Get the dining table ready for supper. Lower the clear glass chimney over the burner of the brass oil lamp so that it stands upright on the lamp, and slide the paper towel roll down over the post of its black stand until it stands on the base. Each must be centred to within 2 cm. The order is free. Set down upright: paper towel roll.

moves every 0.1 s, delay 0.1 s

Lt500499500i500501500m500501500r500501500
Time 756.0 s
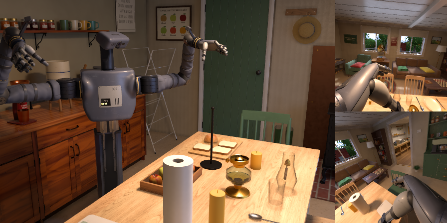C515 R374534561576564489491494401096t515488623i521606624m504606625r487607622l472604602e303574612 L557534679514563424407535512096t515512623i521394624m504394625r487393622l472396602e521577767

L503506499t500496501i500505501m500505500r500505500l500503502
L508515498i500506501
L514525497t500493501i500506501m500505500r500505500l500503502
L520534496m500505500r500505500l500504502
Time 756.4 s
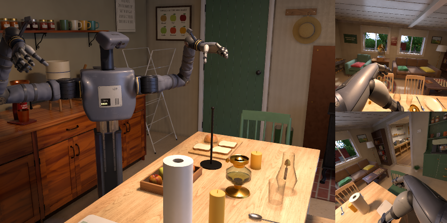C515 R374534561576564489491494401096t515488623i521606624m504606625r487607622l472604602e303574612 L561540678514563424407535512093t515508624i521401625m504399625r488398622l472399604e519581769

L523540494t500488502i500505501m500503500
L525542492t500499500i500501500m500503500
L525543489t500490501i500505500m500502500
L526542488t500504499i500499499m500501500
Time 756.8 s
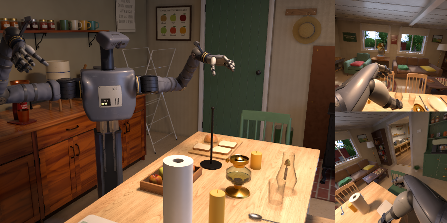C515 R374534561576564489491494401096t515488623i521606624m504606625r487607622l472604602e303574612 L571558674513563424407535513082t515500625i521404626m504403625r488402622l472402606e515588771

L527541486e500510499
L527541484e505509495
L528539482e508506494
L528538481i500499500e512503490
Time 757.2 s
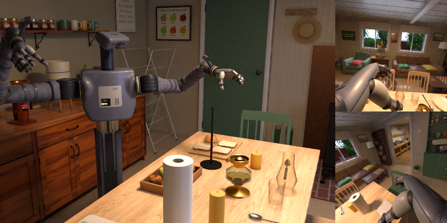C515 R374534561576564489491494401096t515488623i521606624m504606625r487607622l472604602e303574612 L583576667513563424407535513085t515503624i521403625m504403625r488402622l472402606e517591769

L528537479500499500500e514503489
L528536478500498501500e519502483
L528534476501494503500e523502479
L528533473502490505500e527502473
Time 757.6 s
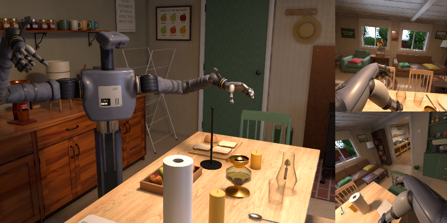C515 R374534561576564489491494401096t515488623i521606624m504606625r487607622l472604602e303574612 L596592658515564425406533510086t515503624i521403625m504403625r488402622l472402606e525592763

L528531471503487507500
L527528471504485508500
L526525471504484509500
L525523471503484509500
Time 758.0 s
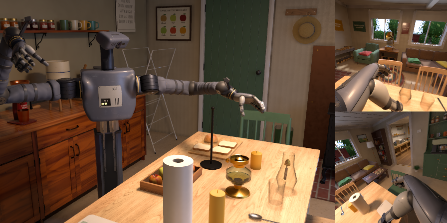C515 R374534561576564489491494401096t515488623i521606624m504606625r487607622l472604602e303574612 L608605646521570432403521492086t515503624i521403625m504403625r488402622l472402606e538589748

L524522470503484508500
L524521469503484508500
L525521468504484509500
L526521466504484509500
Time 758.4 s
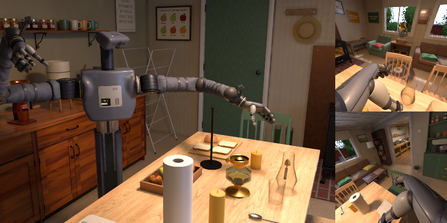C515 R374534561576564489491494401096t515488623i521606624m504606625r487607622l472604602e303574612 L619615633526576441405509470086t515503624i521403625m504403625r488402622l472402606e549579727

L525521465503485508500
L524520467503487507500
L520516472502491505500e501487442
L514511479501494503500e498494457
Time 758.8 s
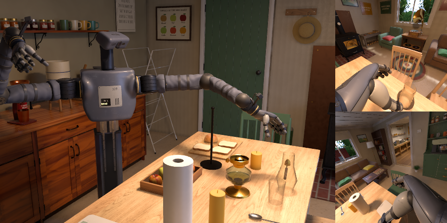C515 R374534561576564489491494401096t515488623i521606624m504606625r487607622l472604602e303574612 L630625619528581449412501453086t515503624i521403625m504403625r488402622l472402606e552572700

L508505488e498499475
L503503496500498501500
hold
L499500501500500500500
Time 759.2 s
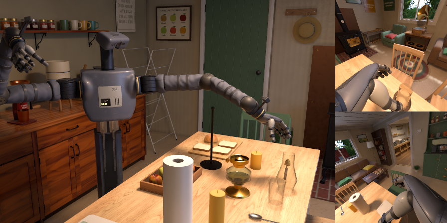C515 R374534561576564489491494401096t515488623i521606624m504606625r487607622l472604602e303574612 L632626616528582450413500450086t515503624i521403625m504403625r488402622l472402606e552571693

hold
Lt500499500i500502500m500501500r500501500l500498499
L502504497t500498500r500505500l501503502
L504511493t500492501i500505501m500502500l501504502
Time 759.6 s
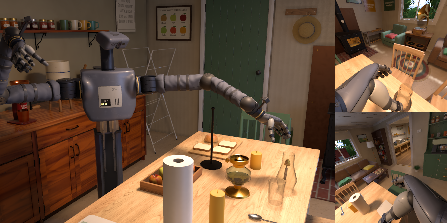C515 R374534561576564489491494401096t515488623i521606624m504606625r487607622l472604602e303574612 L632627616529582450413500451084t515503624i521404625m504404625r488403622l472401605e552572693

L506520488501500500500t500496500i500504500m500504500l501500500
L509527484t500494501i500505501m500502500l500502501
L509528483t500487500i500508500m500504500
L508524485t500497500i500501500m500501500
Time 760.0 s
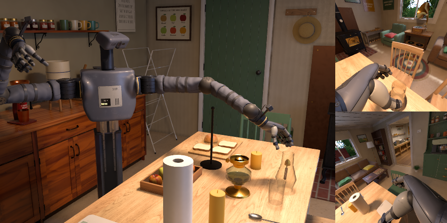C515 R374534561576564489491494401096t515488623i521606624m504606625r487607622l472604602e303574612 L635637610528582451413500451071t515495625i521410626m504407625r488407622l473405607e549577680

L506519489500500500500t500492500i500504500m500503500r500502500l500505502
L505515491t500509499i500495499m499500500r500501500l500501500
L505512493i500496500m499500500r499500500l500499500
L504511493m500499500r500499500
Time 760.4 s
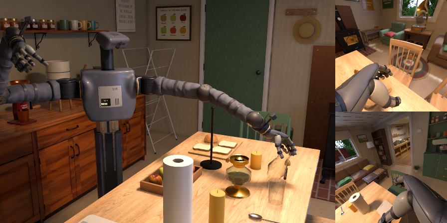C515 R374534561576564489491494401096t515488623i521606624m504606625r487607622l472604602e303574612 L638644605528582450413500451072t515495625i521409625m504408625r487408622l473409608e545585670

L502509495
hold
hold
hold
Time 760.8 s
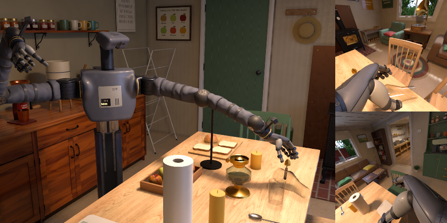C515 R374534561576564489491494401096t515488623i521606624m504606625r487607622l472604602e303574612 L638647604528582450413500451076t515499624i521407626m504408625r488407622l472406607e543589666

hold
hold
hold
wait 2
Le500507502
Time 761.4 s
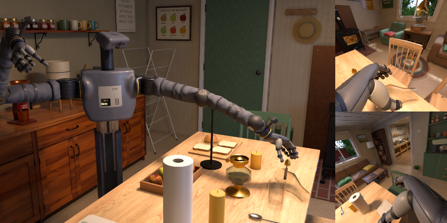C515 R374534561576564489491494401096t515488623i521606624m504606625r487607622l472604602e303574612 L639647604528582451413500451076t515499624i521407626m504408625r488407622l472406607e543589666

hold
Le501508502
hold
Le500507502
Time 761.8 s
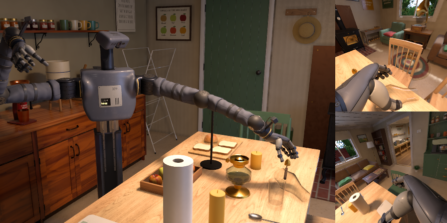C515 R374534561576564489491494401096t515488623i521606624m504606625r487607622l472604602e303574612 L639647604528582451413500451076t515499624i521407626m504408625r488407622l472406607e543591667

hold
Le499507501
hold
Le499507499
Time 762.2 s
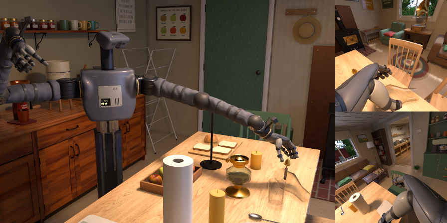C515 R374534561576564489491494401096t515488623i521606624m504606625r487607622l472604602e303574612 L639647604528582451413500451076t515499624i521407626m504408625r488407622l472406607e542594667

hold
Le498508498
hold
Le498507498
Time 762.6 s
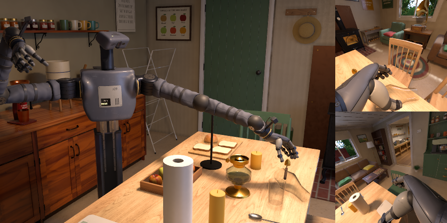C515 R374534561576564489491494401096t515488623i521606624m504606625r487607622l472604602e303574612 L639647604528582451413500451076t515499624i521407626m504408625r488407622l472406607e541597667

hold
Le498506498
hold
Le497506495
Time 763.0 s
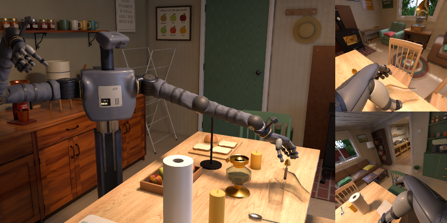C515 R374534561576564489491494401096t515488623i521606624m504606625r487607622l472604602e303574612 L639647604528582450413500451076t515499624i521407626m504408625r488407622l472406607e541599666

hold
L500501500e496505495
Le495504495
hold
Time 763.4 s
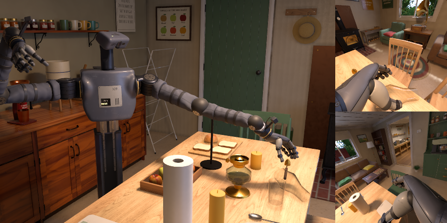C515 R374534561576564489491494401096t515488623i521606624m504606625r487607622l472604602e303574612 L639647604528582450413500451076t515499624i521407626m504408625r488407622l472406607e539601664

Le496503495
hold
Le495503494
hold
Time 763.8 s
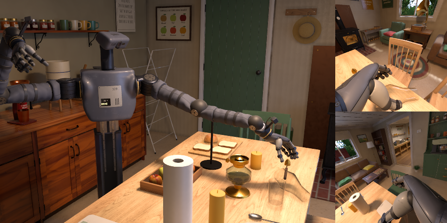C515 R374534561576564489491494401096t515488623i521606624m504606625r487607622l472604602e303574612 L639647604528582451413500451076t515499624i521407626m504408625r488407622l472406607e537602662

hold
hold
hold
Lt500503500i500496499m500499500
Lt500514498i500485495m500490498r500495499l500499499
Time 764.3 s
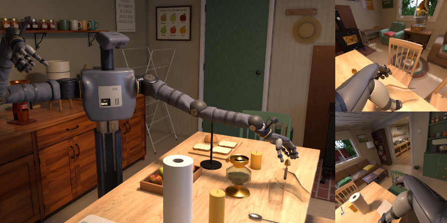C515 R374534561576564489491494401096t515488623i521606624m504606625r487607622l472604602e303574612 L639647604528582450413500451076t515499624i521407626m504408625r488407622l472406607e537602662

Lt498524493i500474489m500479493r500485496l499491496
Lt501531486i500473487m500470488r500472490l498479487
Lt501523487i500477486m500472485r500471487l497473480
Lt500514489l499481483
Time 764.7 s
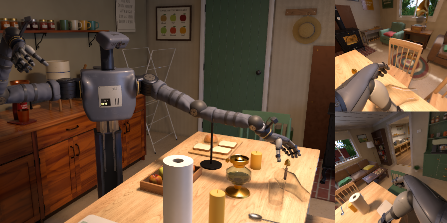C515 R374534561576564489491494401096t515488623i521606624m504606625r487607622l472604602e303574612 L639647604528582450413500451096t515527616i521380614m504383617r487387616l471392600e537602662

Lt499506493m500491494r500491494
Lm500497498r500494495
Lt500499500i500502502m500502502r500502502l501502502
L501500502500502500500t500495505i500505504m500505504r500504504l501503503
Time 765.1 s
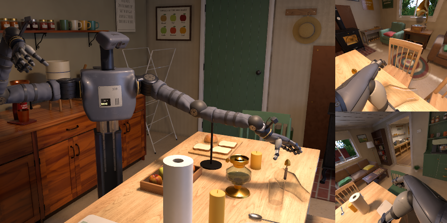C515 R374534561576564489491494401096t515488623i521606624m504606625r487607622l472604602e303574612 L639647604528582450413500451096t515536607i521371607m504370608r487371606l471380589e537602662

L504500505500504500500i500505504m500505504r500504504e500503502
L505500507500504500500t500495504i500505504m500505504r500505504e501502503
L504501506500504500500t500496503i500504504m500504504
L503500504i500504504m500504504
